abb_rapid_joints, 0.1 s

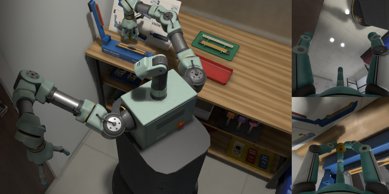R joints 99 23 -112 48 -102 99 23, 654 -257 848, 0 0 -100, -86 51 0, 21, tips 0 -17 146, 17 10 146, -16 9 146. L joints 116 31 45 124 10 125 58, 47 504 1051, 0 0 -100, 0 -100 0, 142, tips 0 82 147, 71 -41 147, -71 -41 147. Torso joints 242. Camera -587 496 2187, 49 -34 -80, -57 -82 1
T_ROB_R: MoveAbsJ [99.5,23.3,-111.8,48.4,-102.0,99.2,22.5], vmax, fine, tool0;
T_ROB_R: g_MoveTo 20.5;
T_ROB_R: Set_thumb [0.0,-17.4,145.7];
T_ROB_R: Set_index [16.7,9.7,146.4];
T_ROB_R: Set_middle [-15.8,8.9,145.9];
T_ROB_L: MoveAbsJ [116.3,31.1,44.7,124.4,9.6,125.2,58.1], vmax, fine, tool0;
T_ROB_L: g_MoveTo 142.1;
T_ROB_L: Set_thumb [0.0,82.0,146.6];
T_ROB_L: Set_index [71.1,-41.0,146.5];
T_ROB_L: Set_middle [-71.1,-41.0,146.5];
Set_torso [242.2];

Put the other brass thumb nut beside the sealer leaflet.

T_ROB_R: MoveAbsJ [95.6,23.7,-110.2,48.2,-103.3,96.0,46.5], vmax, fine, tool0;
T_ROB_R: g_MoveTo 5.8;
T_ROB_R: Set_thumb [0.0,-4.2,139.3];
T_ROB_R: Set_index [-4.8,-2.5,133.6];
T_ROB_R: Set_middle [3.5,-0.4,135.0];
